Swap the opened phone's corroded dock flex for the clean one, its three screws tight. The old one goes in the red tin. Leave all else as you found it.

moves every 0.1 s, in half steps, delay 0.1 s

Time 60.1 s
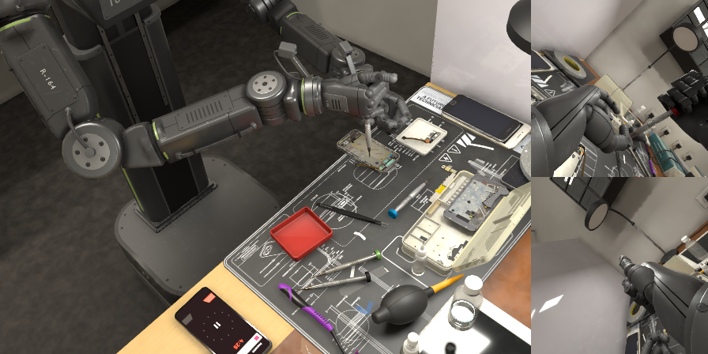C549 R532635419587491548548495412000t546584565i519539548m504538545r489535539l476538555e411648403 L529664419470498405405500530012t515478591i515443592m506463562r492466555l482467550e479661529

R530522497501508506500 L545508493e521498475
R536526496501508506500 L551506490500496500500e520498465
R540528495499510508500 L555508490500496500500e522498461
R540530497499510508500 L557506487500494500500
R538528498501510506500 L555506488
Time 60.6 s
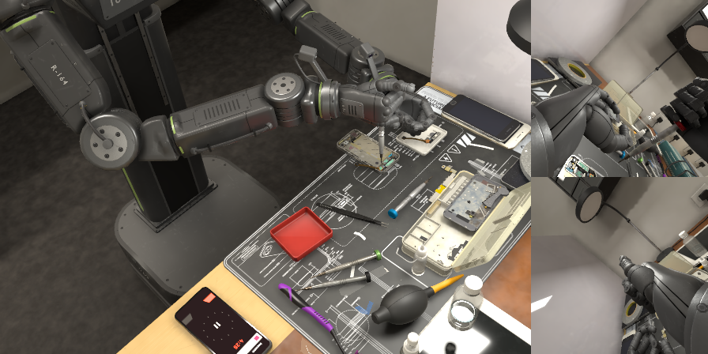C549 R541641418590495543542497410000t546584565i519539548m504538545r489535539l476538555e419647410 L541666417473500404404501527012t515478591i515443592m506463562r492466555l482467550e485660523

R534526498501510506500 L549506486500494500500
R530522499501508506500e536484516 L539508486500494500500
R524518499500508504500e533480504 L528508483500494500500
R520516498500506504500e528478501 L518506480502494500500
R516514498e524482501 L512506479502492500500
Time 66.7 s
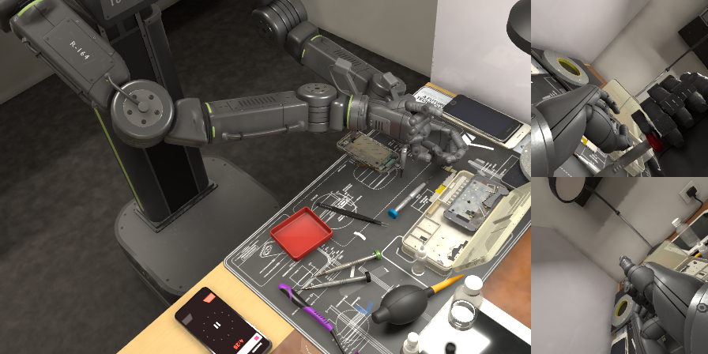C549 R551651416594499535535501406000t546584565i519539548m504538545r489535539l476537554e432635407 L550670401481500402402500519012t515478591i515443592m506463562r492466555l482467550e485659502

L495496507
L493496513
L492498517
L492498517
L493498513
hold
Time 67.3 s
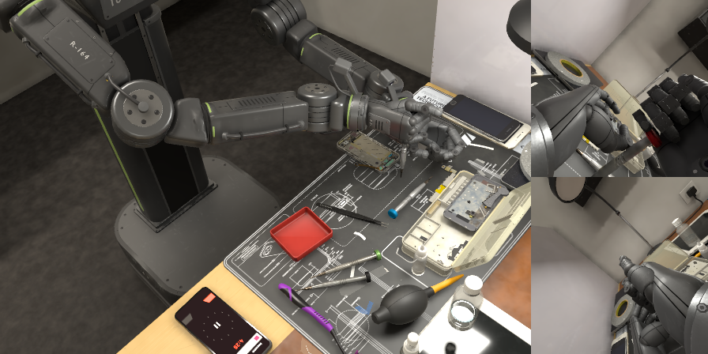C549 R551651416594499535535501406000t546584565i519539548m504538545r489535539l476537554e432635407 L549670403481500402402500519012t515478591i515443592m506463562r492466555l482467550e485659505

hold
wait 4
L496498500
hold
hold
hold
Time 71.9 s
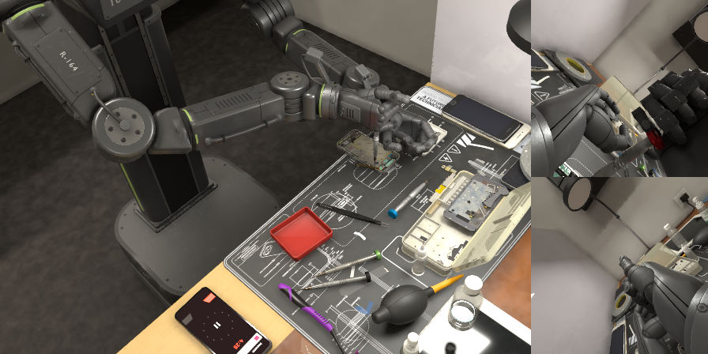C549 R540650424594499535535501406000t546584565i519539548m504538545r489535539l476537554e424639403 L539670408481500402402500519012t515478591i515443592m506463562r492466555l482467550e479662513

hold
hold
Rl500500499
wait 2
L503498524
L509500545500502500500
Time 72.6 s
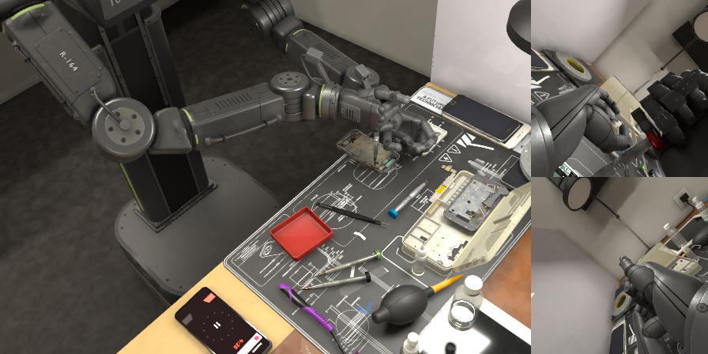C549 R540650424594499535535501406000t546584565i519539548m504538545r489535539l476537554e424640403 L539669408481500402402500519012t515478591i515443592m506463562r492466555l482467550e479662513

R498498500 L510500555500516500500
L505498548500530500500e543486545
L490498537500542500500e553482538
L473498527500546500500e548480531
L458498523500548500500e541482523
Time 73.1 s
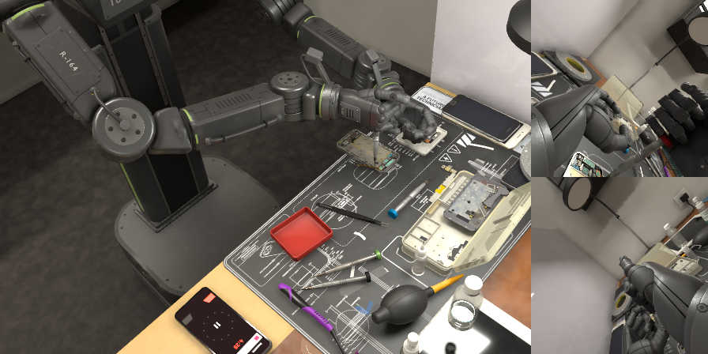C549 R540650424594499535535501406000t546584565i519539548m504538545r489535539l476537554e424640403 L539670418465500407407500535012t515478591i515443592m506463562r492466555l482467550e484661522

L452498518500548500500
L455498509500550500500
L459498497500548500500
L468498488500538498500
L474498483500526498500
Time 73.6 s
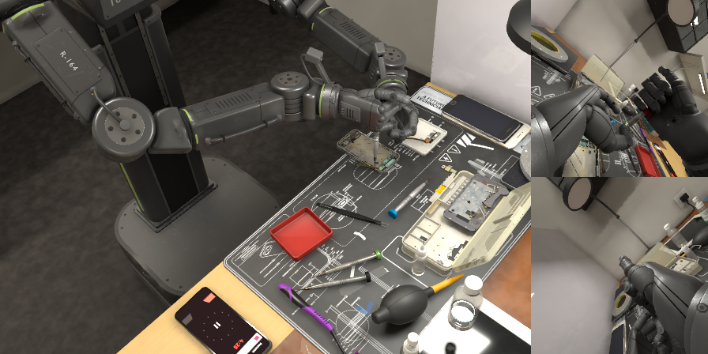C549 R540650424594499535535501406000t546584565i519539548m504538545r489535539l476537554e424640403 L529670420435500424424500565012t515478591i515443592m506463562r492466555l482467550e492657525

L480498484
R496500500 L484496488500508500500
L489498491
R498500500
hold
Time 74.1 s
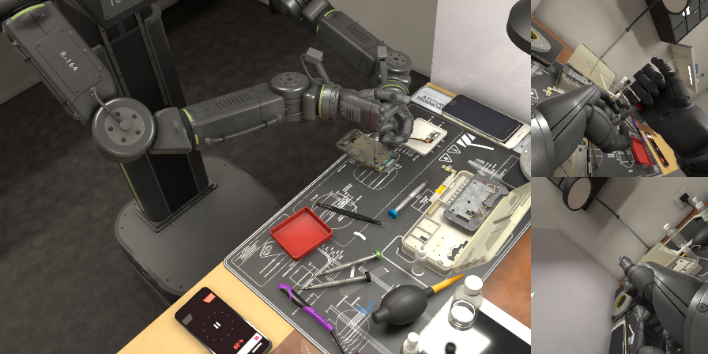C549 R540650424594499535535501406000t546584565i519539548m504538545r489535539l476537554e424640403 L526670418428500431431500572012t515478591i515443592m506463562r492466555l482467550e495656521

hold
hold
Lt500495500i500505500
hold
Li500505500
Li501505500
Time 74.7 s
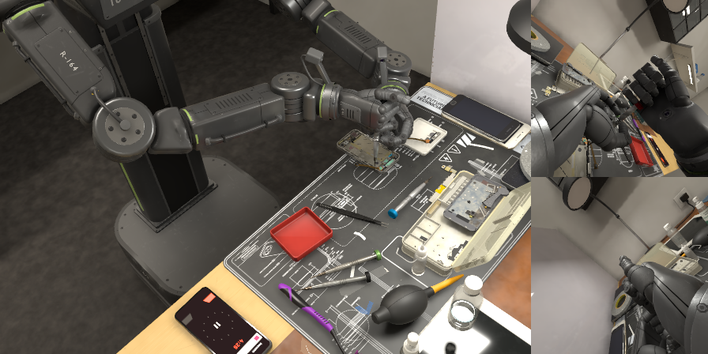C549 R540650424594499535535501406000t546584565i519539548m504538545r489535539l476537554e424640403 L525670417428500431431500572006t515474591i515447592m506463562r492466555l482467550e495656521

Lt500499500i501505500
Lt500499500i501505500
Lt500498500i500505500
Lt500496500i500500499
Rl500500499 Li500499499
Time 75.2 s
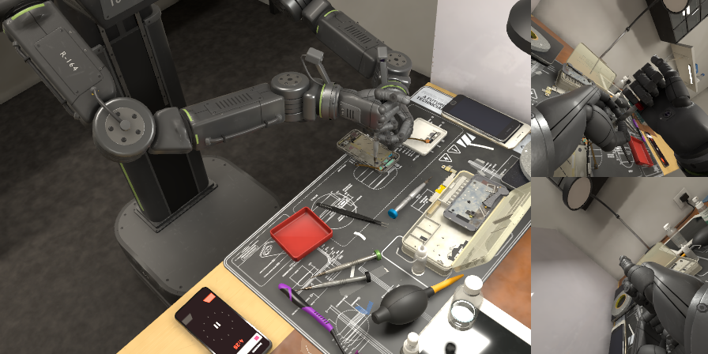C549 R540650424594499535535501406000t546584565i519539548m504538545r489535539l476537554e424640403 L526670417428500431431500572001t515472591i515453593m506463562r492466555l482467550e495656521

Lt500500499i500501499
Lt500499498i500505498l500500499
Lt500496497i501508497m500500497r500500498l501500498
Lt501494497i502508497
Lr500500497l501500498
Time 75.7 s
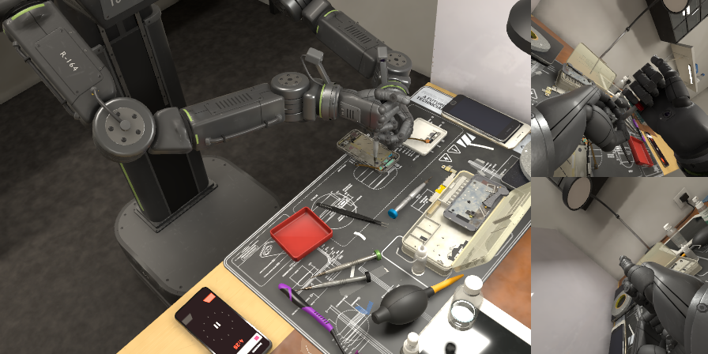C549 R540650424594499535535501406000t546584565i519539548m504538545r489535539l476537554e424640403 L526670417428500431431500572000t514470590i516454591m506463561r492466554l482467549e495656521

Lt501494498m500500497l501500498
Lr500500498
Li500507496m500500497r500500498l500500498
Lm500500497r500500498l500500498
hold
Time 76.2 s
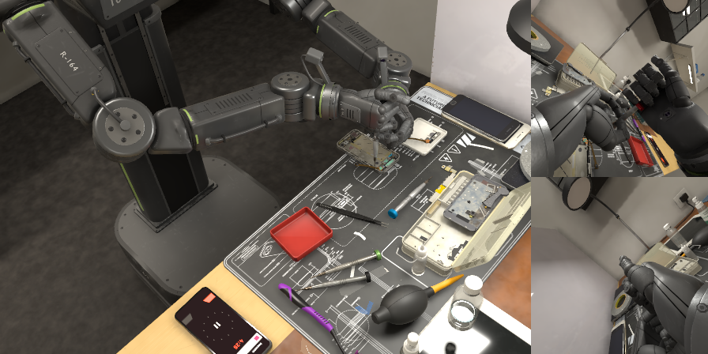C549 R540650424594499535535501406000t546584565i519539548m504538545r489535539l476537554e424640403 L526670417428500431431500572000t515470590i517454592m506463557r492466551l483467546e495656521

Lm500500498r500500498l500500498
hold
Lm500499498r500499498l500499499e511494507
Le519488512
hold
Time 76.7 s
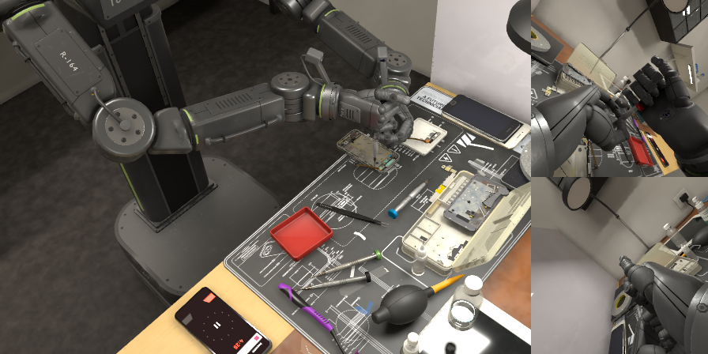C549 R540650424594499535535501406000t546584565i519539548m504538545r489535539l476537554e424640403 L526670417428500431431500572000t515470590i516454592m506462554r492466549l482467544e495656521

L498500500e515490506
L496502500500494500500r499499499l500499499
L496502500500480498500
L496500502500468500500
Rl500500499 L496500502500460500500
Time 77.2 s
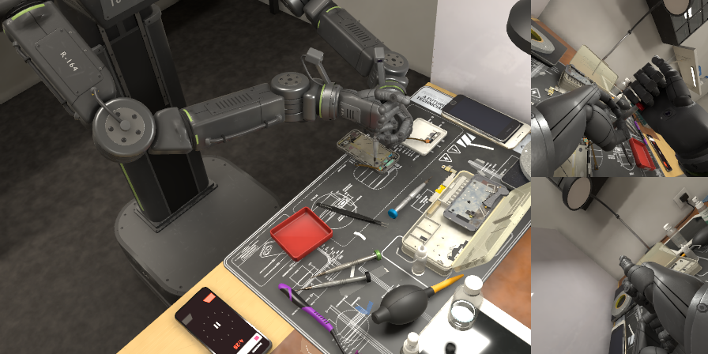C549 R540650424594499535535501406000t546584565i519539548m504538545r489535539l476537554e424640403 L526670417432500426426501568000t515470590i516455592m506462553r491465548l482465543e497655523

L496500502500456500500
L496500500500456500500
L496498500500456500500
L496500500500456500500
L496500502500454500500
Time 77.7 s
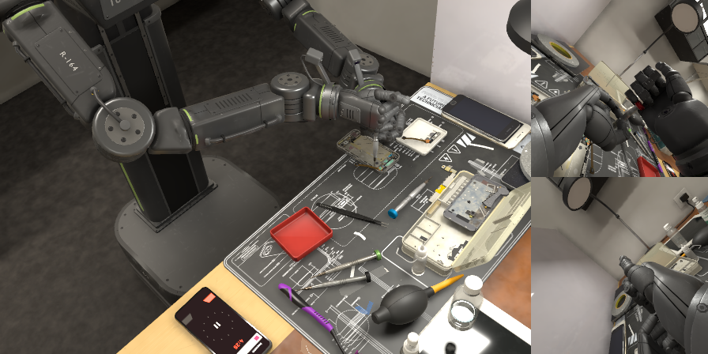C549 R540650424594499535535501406000t546584565i519539548m504538545r489535539l476537554e424640403 L526670417458500409409500542000t515470590i516455592m506462553r491465548l482465543e486659528

L496498502498454500500
L496498500498454500500
L496498500500454500500
L498498500500454500500
L498498500500456500500
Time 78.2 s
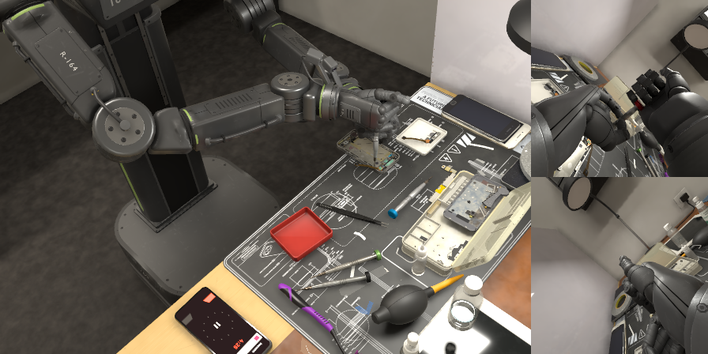C549 R540650424594499535535501406000t546584565i519539548m504538545r489535539l476537554e424640403 L527670417490500401401500510000t515470590i516455592m506462553r491465548l482465543e468664524

L498500500500460500500
Le416490433
R498496500 L498500500500486500500
R498492502 L498492502
R498488502 L498490502
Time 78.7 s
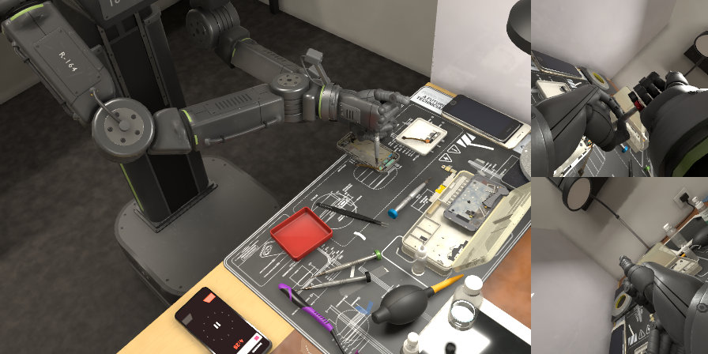C549 R540650423594499535535501406000t546584565i519539548m504538545r489535539l476537554e424640403 L527670417510500401401501490000t515470590i516455592m506462553r491465548l482465543e448664511

L498490502
hold
hold
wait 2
Lt501496498i500504498
Lt500499500i500501500
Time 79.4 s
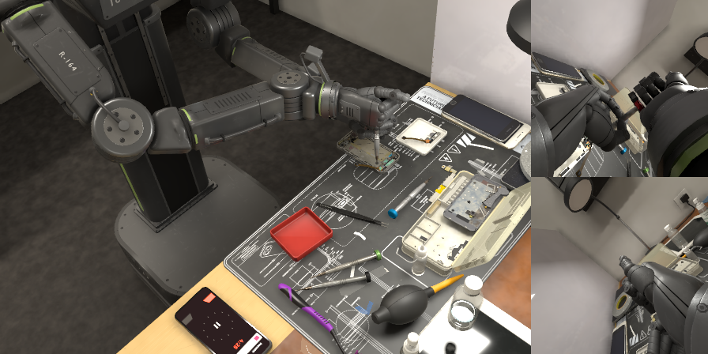C549 R540649423594499535535501406000t546584565i519539548m504538545r489535539l476537554e424639403 L527668417511500401401501489000t515470590i516455592m506462553r491465548l482465543e448664511

Lt500501500i500499500
Lt500502500i500498500
Lt500502499i500498499
Lt500503500i500497500
Lt499507500i499491500m500501503r500500501l500500501
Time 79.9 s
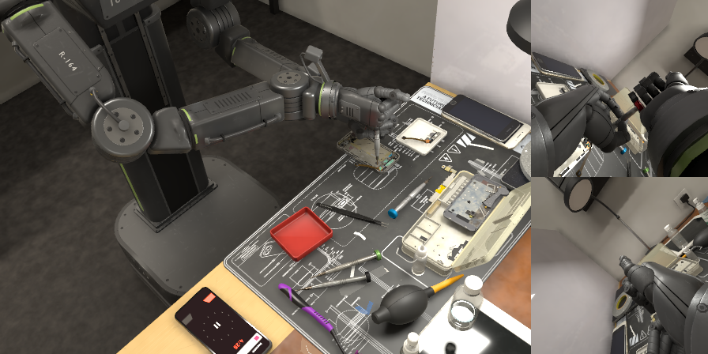C549 R540649423594499535535501406000t546584565i519539548m504538545r489535539l476537554e424639403 L527668417511500401401501489003t515473590i516453592m506462553r491465548l482465543e448664511

Lt500507501i499491500m500501506r500502503l500501503
Lt500503500m500502506r500501505l501502503
Lm500501506r500501503l500501504
Lr500500502
Lm500500503r500500502l500500503
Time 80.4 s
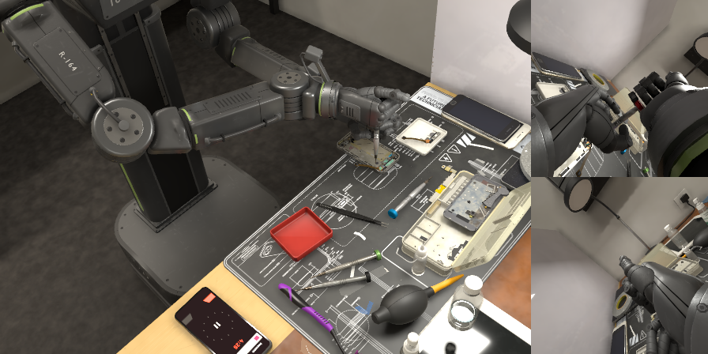C549 R540649423594499535535501406000t546584565i519539548m504538545r489535539l476537554e424639403 L527668417511500401401501489011t514478591i515443592m506464560r491466552l482467547e448664511

hold
Lr500500502
L499500506500502500500r500500502l501500501
L498500518500508500500
L501502530500514500500
L510500535500520500500
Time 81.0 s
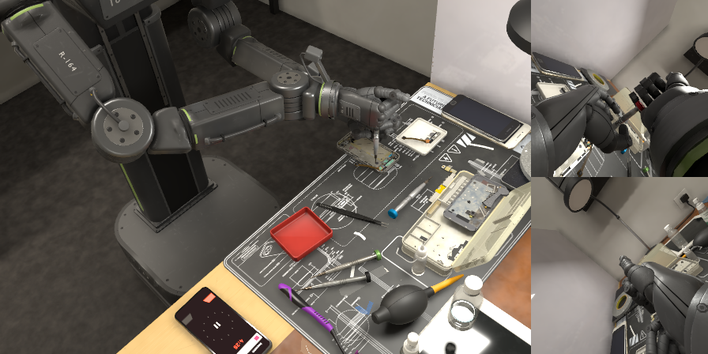C549 R539649423594499535535501406000t546584565i519539548m504538545r489535539l476537554e424639403 L527669418510500400400500490011t514478590i515443592m506464562r491466555l482467550e449664513

L525500529500520500500
L544498515500522500500
L556498500500520500500
L561500485500520500500e606486508
L551498472500520500500e596484491
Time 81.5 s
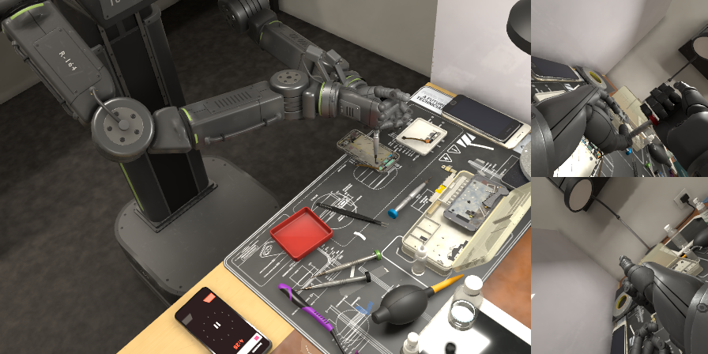C549 R540649424594499535535501406000t546584565i519539548m504538545r489535539l476537554e424639403 L533669422495500400400500505011t514478590i515443592m506464562r491466555l482467550e467664526

L533498456502520500500
L514498442502518498500
L496502434
L487504439
L488502461
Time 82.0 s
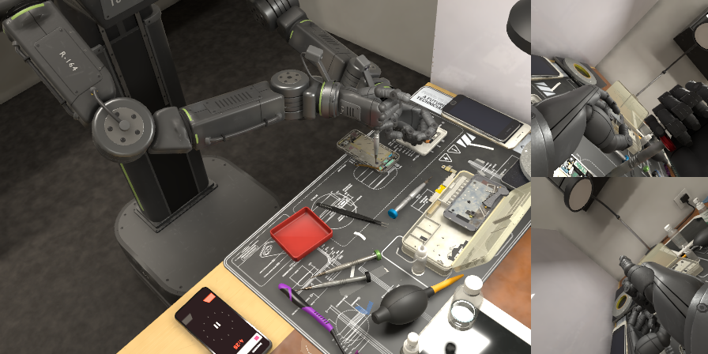C549 R540649424594499535535501406000t546584565i519539548m504538545r489535539l476537554e424639403 L540669413482500402402501518011t514478590i515443592m506464562r491466555l482467550e482661520

hold
L495498494
hold
hold
hold
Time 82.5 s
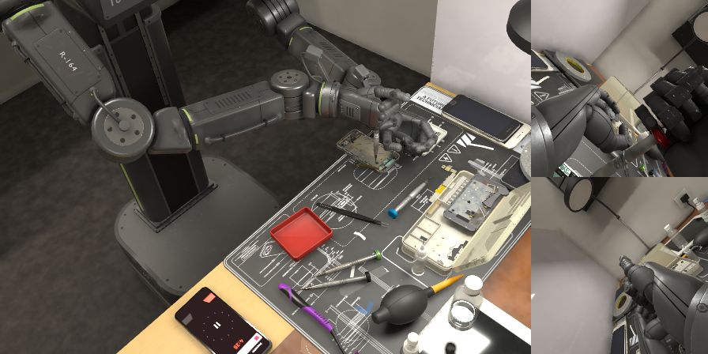C549 R540649424594499535535501406000t546584565i519539548m504538545r489535539l476537554e424639403 L538669408481500402402501519011t514478590i515443592m506464562r491466555l482467550e482661515

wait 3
R496500498
R494502497
hold
R496502498
hold
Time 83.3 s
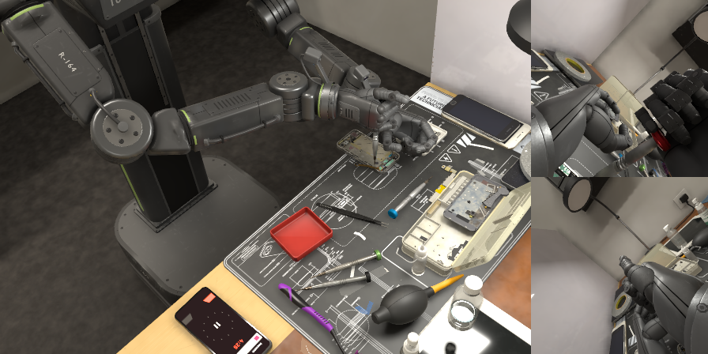C549 R539650423594499535535501406000t546584565i519539548m504538545r489535539l476537554e423640402 L538670408481500402402501519011t514478590i515443592m506464562r491466555l482467550e482661515

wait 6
R498500500
R498502502
hold
hold
hold
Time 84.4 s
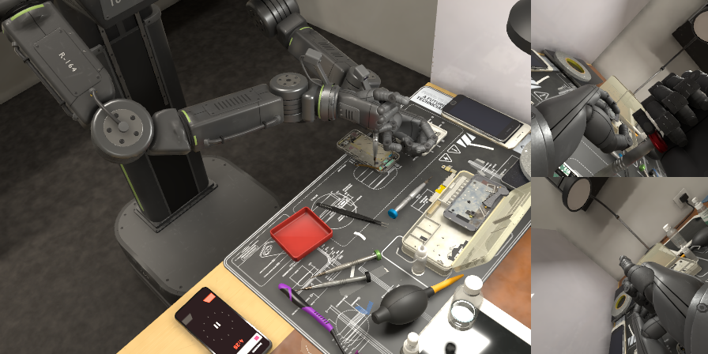C549 R539650423594499535535501406000t546584565i519539548m504538545r489535539l476537554e423640403 L538670408481500402402501519011t514478590i515443592m506464562r491466555l482467550e482661515

hold
hold
hold
hold
hold
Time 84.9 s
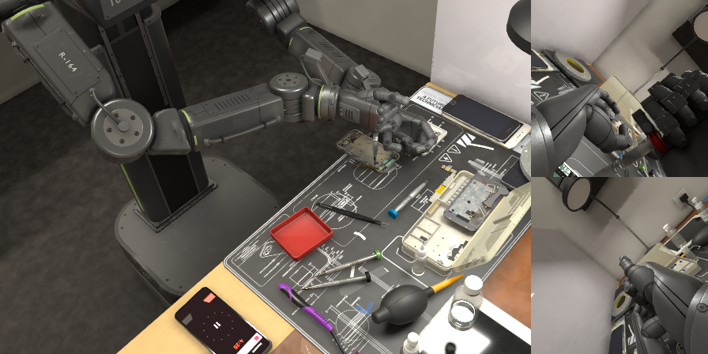C549 R539650423594499535535501406000t546584565i519539548m504538545r489535539l476537554e423640403 L538670408481500402402501519011t514478590i515443592m506464562r491466555l482467550e482661515

R498496500
R498494500
R498492500
hold
R496496500
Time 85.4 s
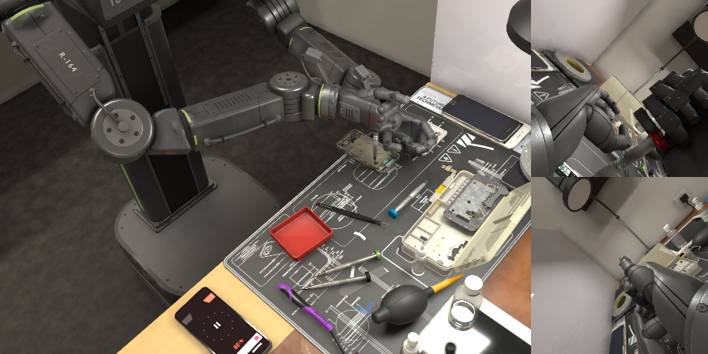C549 R539650423594499535535501406000t546584565i519539548m504538545r489535539l476537554e423640403 L538670408481500402402501519011t514478590i515443592m506464562r491466555l482467550e482661515

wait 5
R498500500
hold
R498500500
R498500500
hold
hold
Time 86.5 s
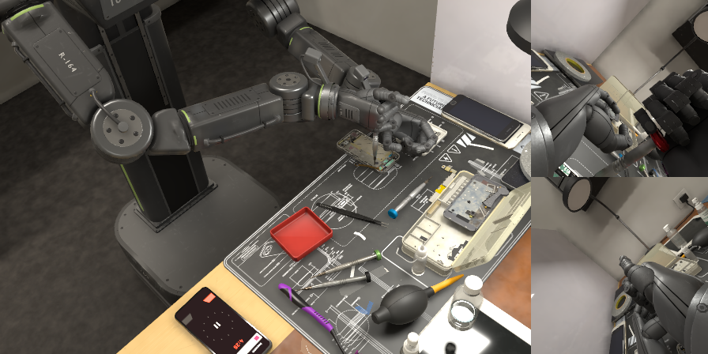C549 R539650423594499535535501406000t546584565i519539548m504538545r489535539l476537554e423640402 L538670408481500402402501519011t514478590i515443592m506464562r491466555l482467550e482661515

hold
hold
hold
R498500500
R498502498
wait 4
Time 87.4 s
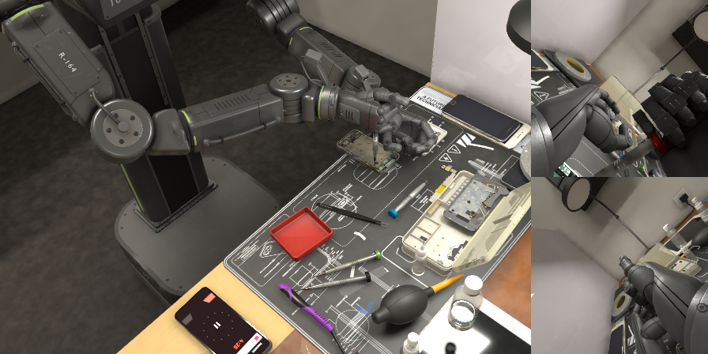C549 R539650423594499535535501406000t546584565i519539548m504538545r489535539l476537554e423640403 L538670408481500402402501519011t514478590i515443592m506464562r491466555l482467550e482661515

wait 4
L491498505
L485498508
L485500510
L491498511
L497500512
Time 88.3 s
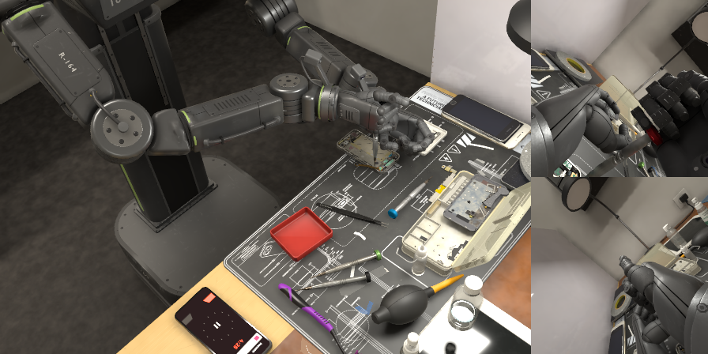C549 R539650423594499535535501406000t546584565i519539548m504538545r489535539l476537554e423640403 L537669408481500402402501519011t514478590i515443592m506464562r491466555l482467550e481662517

L500498514
R498498502 L500498514t500501500
L500498514
L499498512
L499498512
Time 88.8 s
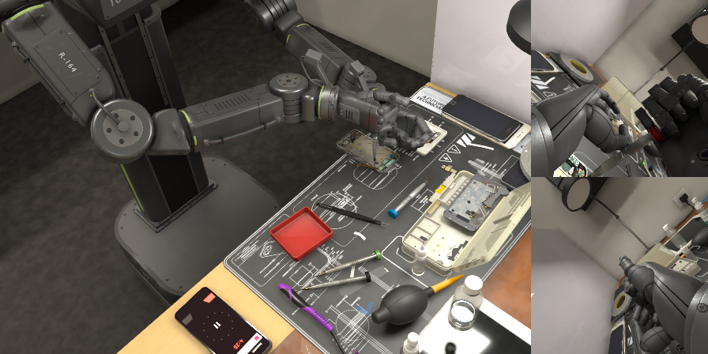C549 R539650423594499535535501406000t546584565i519539548m504538545r489535539l476537554e423640403 L537670411481500402402501519011t514478590i515443592m506464562r491466555l482467550e480662519

L497498512
L499498512
L503498508
L506498501
L507498489
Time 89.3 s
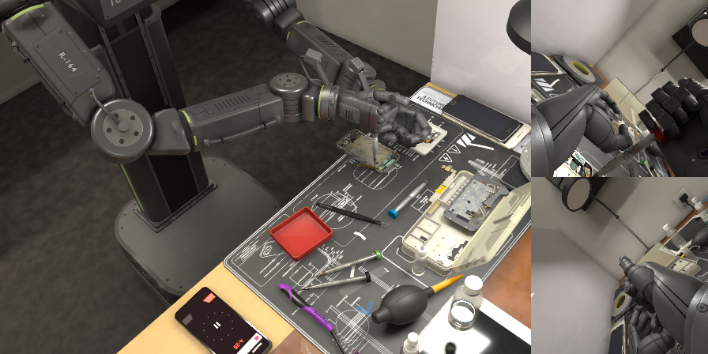C549 R539650423594499535535501406000t546584565i519539548m504538545r489535539l476537554e423640403 L537670414481500402402501519012t514478590i515443592m506464562r491466555l482467550e480662521

L502498480
L495498472
L491498471
L488498479
L489500491
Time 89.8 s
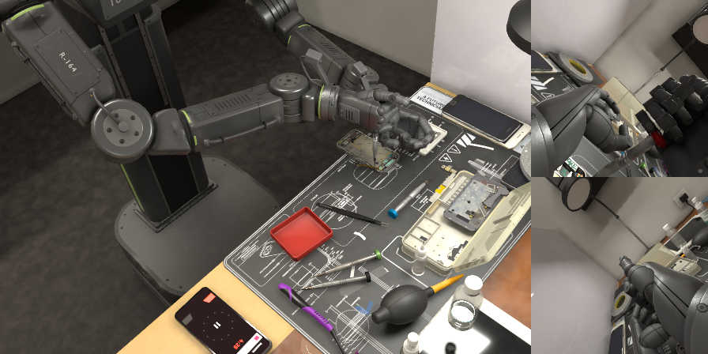C549 R539650423594499535535501406000t546584565i519539548m504538545r489535539l476537554e423640403 L538669410481500402402501519012t514478590i515443592m506464562r491466555l482467550e481662517

L490500503
L495498511
L497498512
L500498514
L500498514
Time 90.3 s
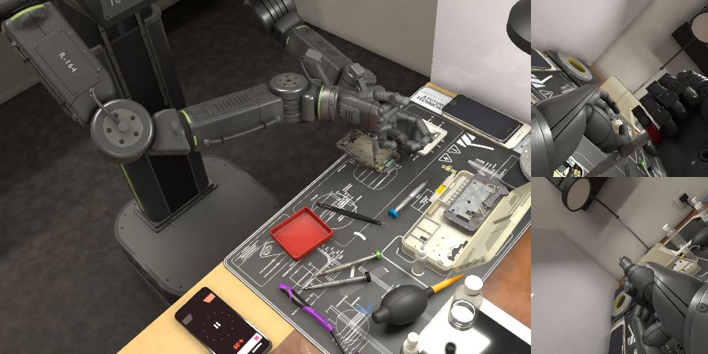C549 R539650423594499535535501406000t546584565i519539548m504538545r489535539l476536554e423640403 L537670410481500402402501519012t514478590i515443592m506464562r491466555l482467550e480662518

L500498514
L499498512
L499498512
L499498512
L499498512
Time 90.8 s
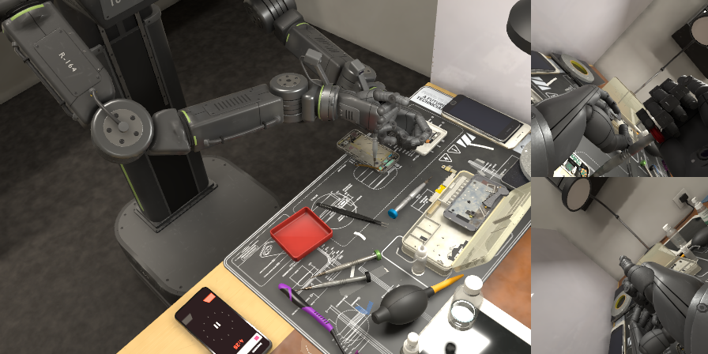C549 R539650423594499535535501406000t546584565i519539548m504538545r489535539l476536554e423640403 L537670412481500402402501519011t514478590i515443592m506464562r491466555l482467550e480662520

L503498510
L506498503t499501501
L507498489
L503498477t499500500
L499498470t500500499
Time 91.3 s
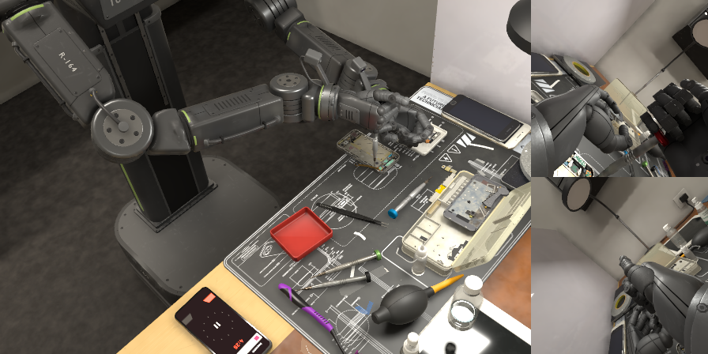C549 R539650423594499535535501406000t546584565i519539548m504538545r489535539l476536554e423640403 L538670413481500402402501519012t514478591i515443592m506464562r491466555l482467550e481662520

L497498470
L496498478t501500500
hold
hold
hold
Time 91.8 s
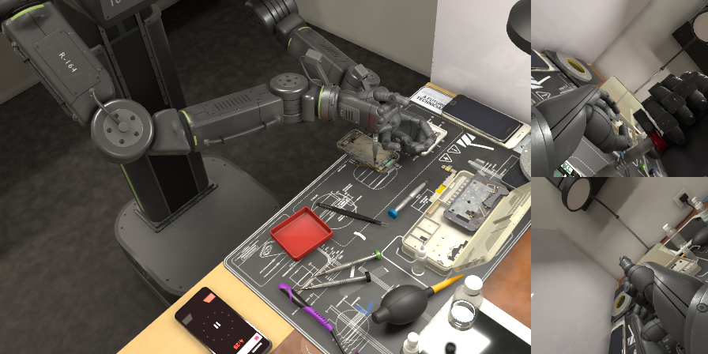C549 R539650423594499535535501406000t546584565i519539548m504538545r489535539l476536554e423640403 L538670408481500402402501519012t514478590i515443592m506464562r491466555l482467550e481662516

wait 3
L492498503
L487498506
L487498508
R496498500 L491498509
L497500510
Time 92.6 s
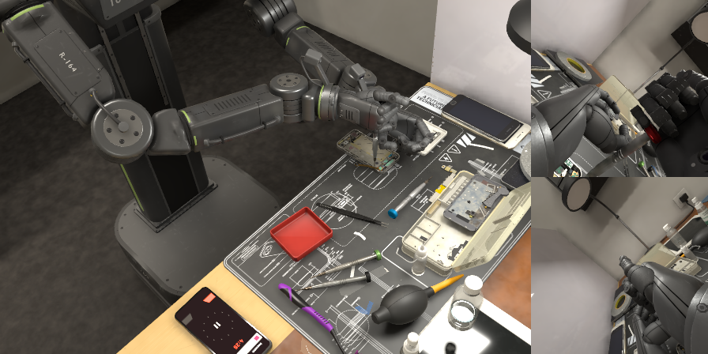C549 R539650423594499535535501406000t546584565i519539548m504538545r489535539l476536554e423640403 L537670409481500402402501519012t515478591i515443592m506464562r491466555l482467550e480662517

L497498510
L499498512
L499498510
L499498508
Lt499500500
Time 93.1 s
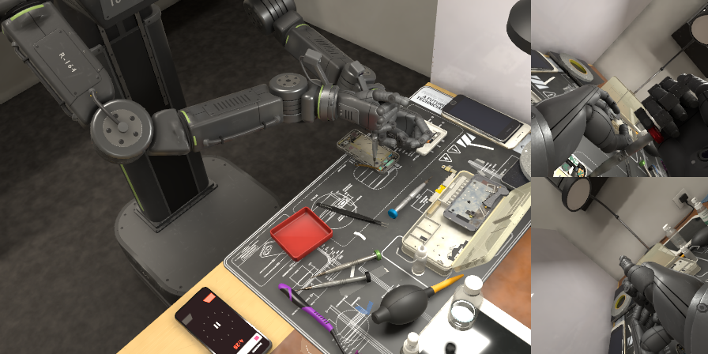C549 R539650423594499535535501406000t546584565i519539548m504538545r489535539l476536554e423640403 L537670411481500402402501519011t515478591i515443592m506464562r491466555l482467550e480662519

hold
hold
Lt500501500
hold
hold
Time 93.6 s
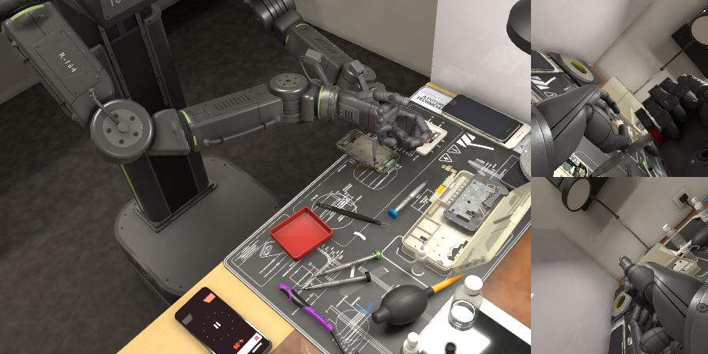C549 R539650423594499535535501406000t546584565i519539548m504538545r489535539l476536554e423640403 L537670411481500402402501519011t514478590i515443592m506464562r491466555l482467550e480662519

hold
hold
hold
hold
hold
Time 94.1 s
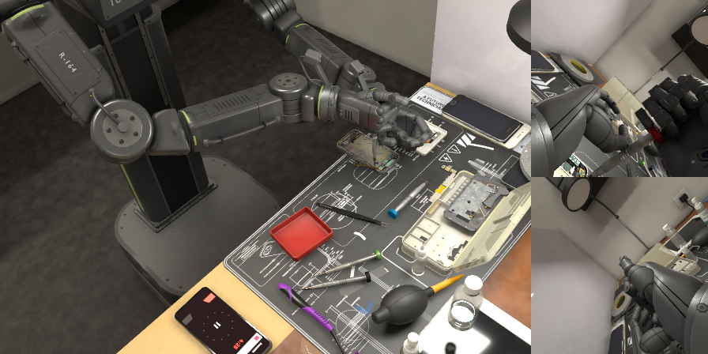C549 R539650423594499535535501406000t546584565i519539548m504538545r489535539l476536554e423640403 L537670411481500402402501519012t514478590i515443592m506464562r491466555l482467550e480662519

hold
hold
hold
hold
Lt501501500
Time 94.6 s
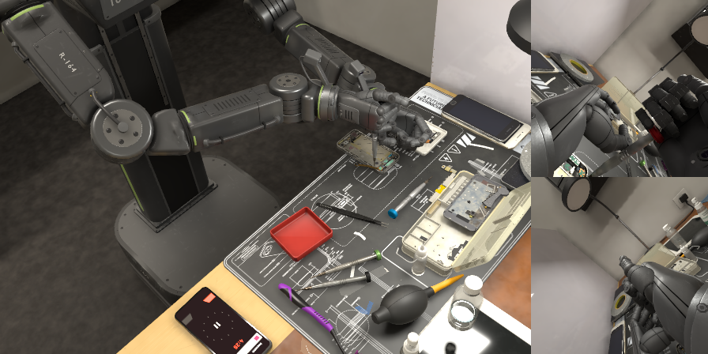C549 R539650423594499535535501406000t546584565i519539548m504538545r489535539l476536554e423640403 L537670411481500402402501519012t514478590i515443592m506464562r491466555l482467550e480662519

hold
hold
L498498504
L499498508
L499498510t500501501
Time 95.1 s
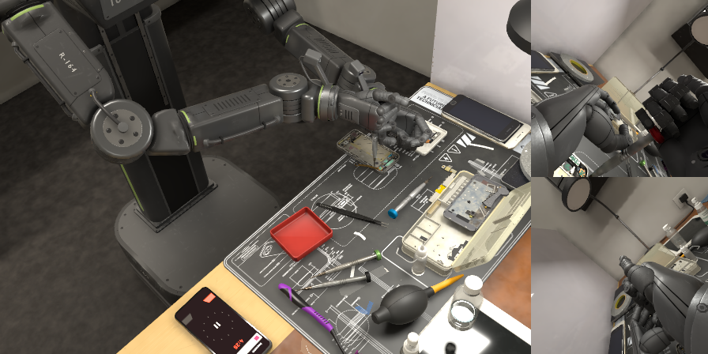C549 R539650423594499535535501406000t546584565i519539548m504538545r489535539l476536554e423640403 L537670412481500402402501519012t515478590i515443592m506464562r491466555l482467550e480662519

L499498512
L499498510t499501501
L499498510
L503498506
L506498501
